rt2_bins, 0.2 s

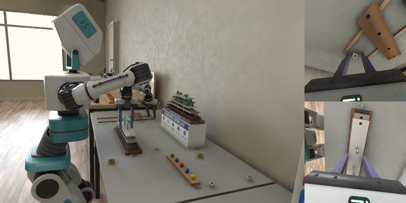R 348 -62 89, 0 0 -100, 100 -9 0, 55. L 699 339 20, 32 26 -91, -64 77 0, 45. Base. Camera -3 -1174 477, 41 89 -20, 91 -41 4

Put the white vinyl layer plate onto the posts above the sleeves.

0 127 127 128 128 128 128 107 128 128 128 128 128 128 245 128 128 128
